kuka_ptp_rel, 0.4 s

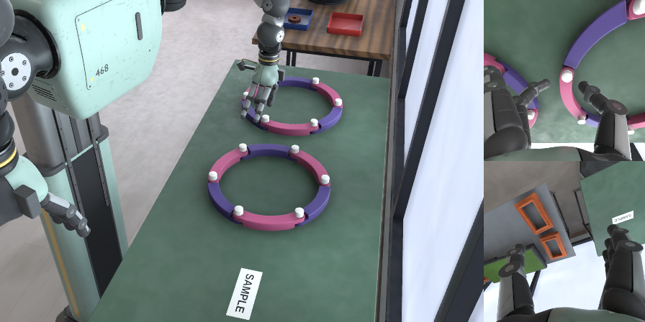R joints 1 136 4 110 -75 44 27, 399 -467 440, 0 0 -100, 0 100 0, 126, tips 0 -75 145, 23 74 147, 0 74 147, -23 74 147. L joints 73 112 -106 127 -60 -9 14, 213 486 81, 1 -7 -100, -4 100 -7, 45, tips 0 32 145, 23 -99 132, 0 -31 147, -23 -103 129. Torso joints 814. Base. Camera 849 -692 934, -41 67 -62, 85 52 1

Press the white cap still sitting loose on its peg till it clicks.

R: PTP_REL {A1 -0.15, A2 0.05, A3 0.06, A4 -0.09, A5 0.04, A6 0.02, A7 0.01}
L: PTP_REL {A1 -0.24, A2 -0.66, A3 -0.66, A4 -0.57, A5 0.86, A6 -0.29, A7 -0.12}
L: GRIP(41.6)
L: SET_thumb({thumb_x 0.0, thumb_y -2.7, thumb_z 0.1})
L: SET_index({index_x 0.0, index_y 1.2, index_z 1.4})
L: SET_middle({middle_x 0.0, middle_y 3.0, middle_z -0.1})
